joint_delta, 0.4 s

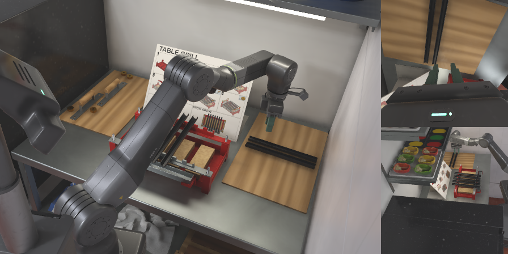R joints 37 58 36 0 85 51, 580 -471 168, 1 0 -100, -100 -4 -1, 30. Torso joints 470. Base. Camera -506 -308 982, 78 8 -62, 15 -99 6

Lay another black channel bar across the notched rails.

R530625286495591630500 B500500500
